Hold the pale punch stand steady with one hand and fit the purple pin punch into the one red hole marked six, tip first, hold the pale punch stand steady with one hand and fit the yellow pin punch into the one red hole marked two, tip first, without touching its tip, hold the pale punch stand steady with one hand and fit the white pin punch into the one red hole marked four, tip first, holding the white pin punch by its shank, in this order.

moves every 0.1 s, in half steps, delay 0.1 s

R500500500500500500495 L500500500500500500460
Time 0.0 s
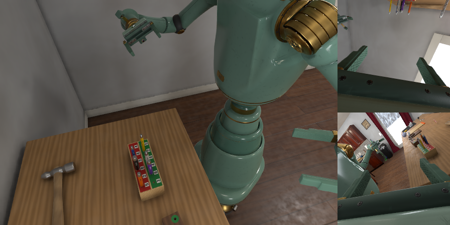C545 R472596437540507409416542466110e504616529 L561596313404506526473496404110e640614362

R500500496 L496498502496502500460
R499498490501500503500 L490498505490506501460
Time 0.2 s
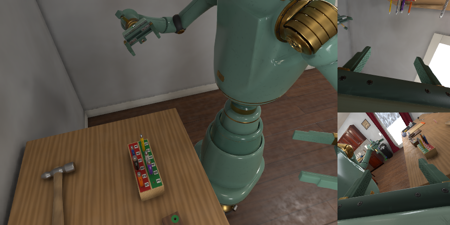C545 R472596437540507409416542466105e504616529 L561596313404507526473495404081e640614362

R498500480501500506500 L480496509479512499460
R497502467503500507500 L470496514468518499463
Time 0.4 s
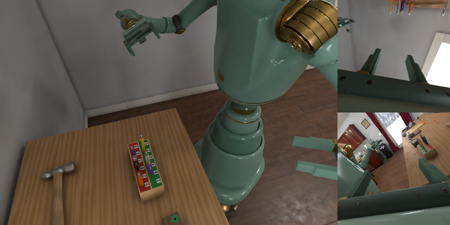C545 R471596435540508409415541466105e503616527 L559595314405509530469488406029e639613360

R496502455504500509500 L457494520456526498500
R496502443503500511500 L446492525446534496500
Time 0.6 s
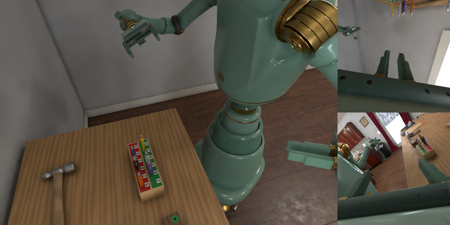C545 R471596430540510409414538467105e501616524 L554595316408515537461474412018e638612354

R496504436503500514500 L439492525438538497500
R495504433505500515500 L436494526433540498500
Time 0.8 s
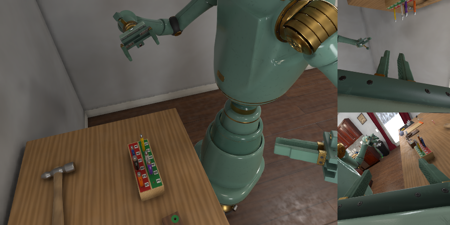C545 R471597425540512409413536467105e500616522 L550594318413522543452461422018e638610350

R493506432505500515500 L436494526431540497500
R493506432504500517500 L435494525431540497500
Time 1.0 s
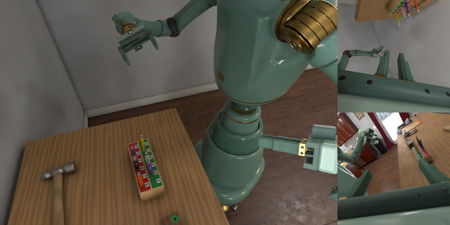C545 R470597418539516409411532467105e497615517 L543594320420535548441444442018e635606341

R493506429504500517500 L436492523431540497500
R494506430505500515500 L437492522431540497500
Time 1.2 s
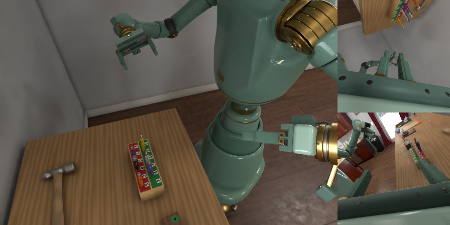C545 R469598410539519410409527467105e494614511 L536593323427548549433433467018e632600332

R494506430505500515500 L436492519431540497500
R493508432505500515500e485488441 L434492518431540497500
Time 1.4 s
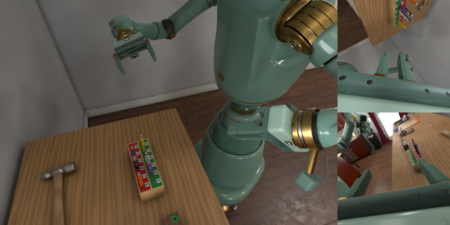C545 R468599401538524411408522467105e490611503 L527592326437564544429429502018e624588319

R492508431504500517500 L434490515430540498500
R493508432504500517500 L434488515432540500500
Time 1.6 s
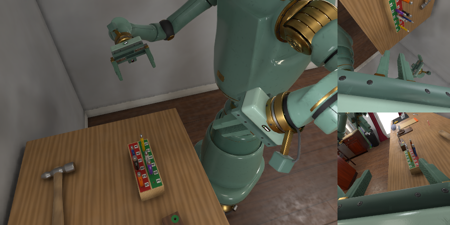C545 R468600395537526411407518467105e489611500 L522591327443573538430433524018e621583315

R494508430505500515500 L432488514432540500500
R493508432505500515500 L432486514432540500500
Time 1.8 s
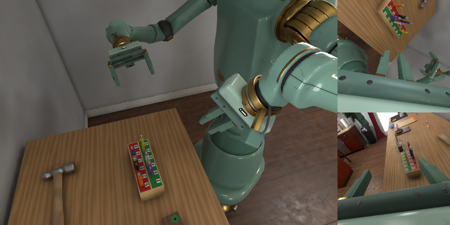C545 R467601388536530412407513467105e488609493 L514590328448581526435442550018e613573309

R493508432505502515500 L433486512433540498500
R494508435503502514500 L434486511436538497500
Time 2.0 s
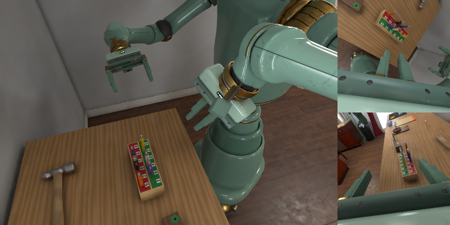C545 R466601380534533412406509467105e487606487 L507589330452587512444459572018e604561305

R494508442503500514500 L441486510443532500500
R494506454503500511500 L451486510452528501500
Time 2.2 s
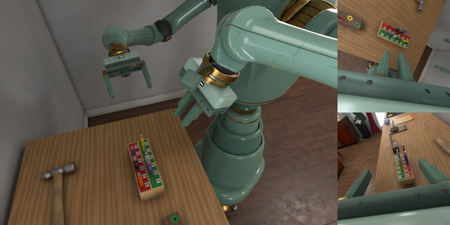C545 R465603372532537413406504467105e486602478 L499587331454589496457482588018e590547305

R497504467502500508500 L465490506465520499500
R499502478501500506500 L476492504477514499500e465476506
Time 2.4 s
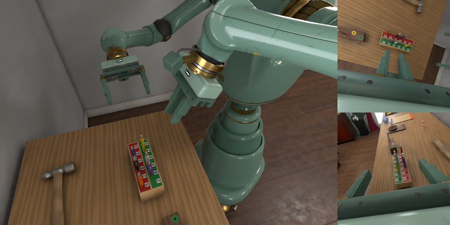C545 R465603369532538413406502467105e486601476 L495586332453588489463492593018e587543305

R499500487 L488494504487508501500
L496496502
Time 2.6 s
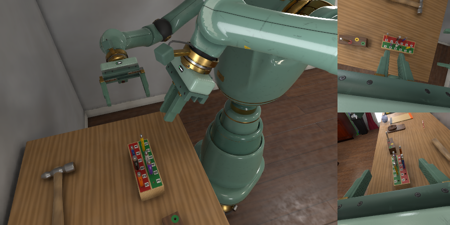C545 R464603367531539413406500466105e486599473 L493586332453587484467500595018e582540306

hold
hold
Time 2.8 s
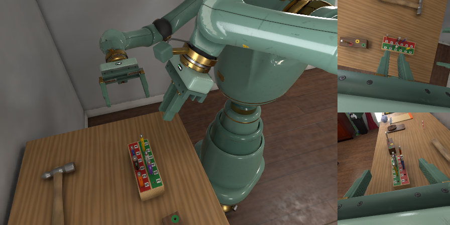C545 R464603366531539413406500467105e486599473 L493586332453587484467500595018e582540306

hold
hold
R502500501 L500502500
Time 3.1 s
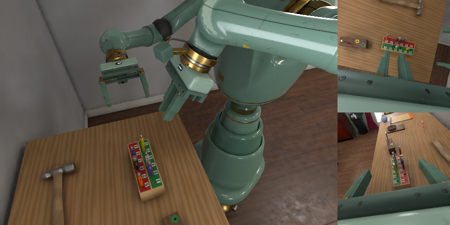C545 R464603366531539413406500467105e486599473 L493586332453587484467500595018e582540306

R502510501e495508504 L500510500e500490504
R500524500e486516510 L500524500e502488508
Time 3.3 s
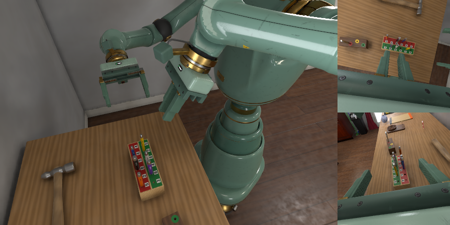C545 R465604366531539413406500467105e485600474 L493587332453587484467500595018e582539306

R497538501e480528513 L500536500e501496510
R499550502e480538513 L498548499501500498500e499504509
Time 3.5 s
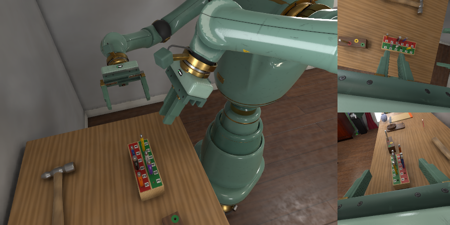C545 R464608366531539413406500467105e484603475 L493591332453587484467500595018e582539307

R500556500e483542513 L501554498e496510510
R503548499e484540511 L503548499e497516508
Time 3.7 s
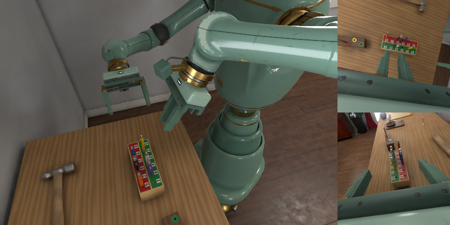C545 R464615366531539413406500467105e482607476 L492597332453587484467500595018e582540308

R502538501e483538508 L502538501e497522505
R502534501500500500500e483540508 L502536501e497524505
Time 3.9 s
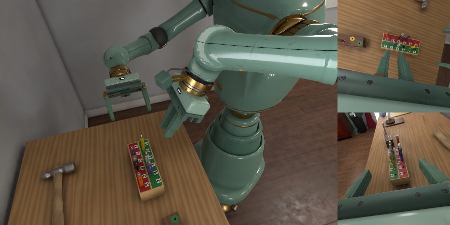C545 R464619366531539413406500467105e480611477 L493601332453587484467500595018e582542309

R500542500e483542508 L500542500e497524505
R499540502e483542508 L500540500498498499500e497526505
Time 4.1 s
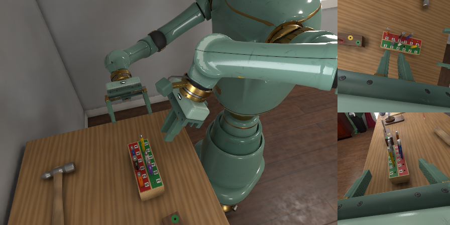C545 R464624366530539413406500467105e478616478 L493606332453587484468500595018e582545309

R501538503e482542510 L502538501e497526505
R502538501e480540509 L502538501500500500500e500526504
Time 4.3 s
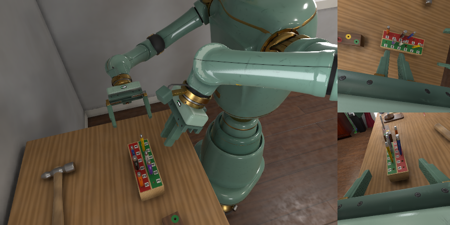C545 R464628366531539413406500467105e476620479 L492610332454587483467500594018e582548310

R503540499e480540509 L503540499e500524507
R502532501e479536508 L503534499e504520509
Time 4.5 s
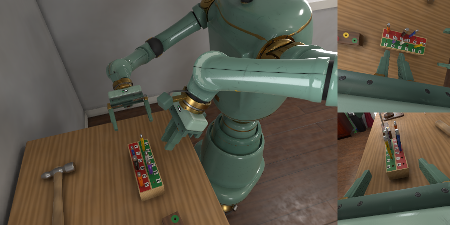C545 R464631366530539413406500467105e475622480 L493613332453587484467500594018e582549310

R503518502e477528509 L503520502e506514513
Re484508507 L503506502499500502500e504498512
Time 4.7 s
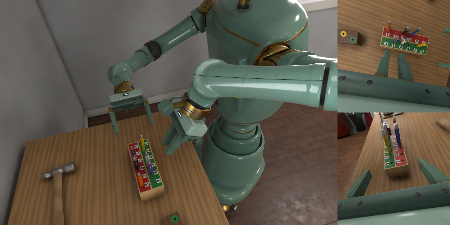C545 R464634366530539413406500467105e473626480 L493617332453587484467500594018e582551311

hold
R503496499499500502500
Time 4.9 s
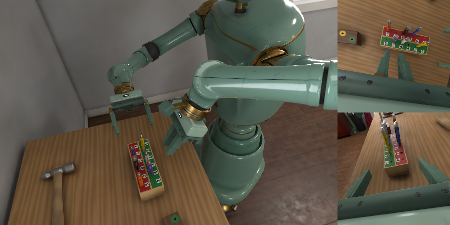C545 R464634367530539413406500467105e471627481 L493617332452586484467500594018e583551312

hold
hold
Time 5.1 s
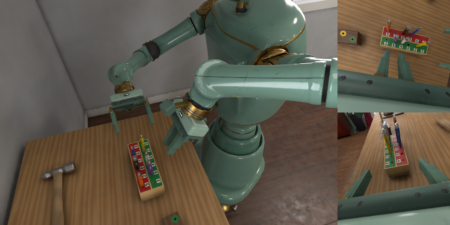C545 R464634366530539413406500467105e471627481 L493617332452586484467500594018e583551312

R503512492 L483508497
R506522483 L468518494500498500500
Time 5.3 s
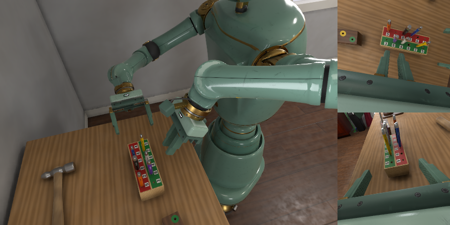C545 R465635366530539413406500467105e471628481 L492617332453586483467500594018e581551312

R506534471 L459530491
R505540465 L460536489
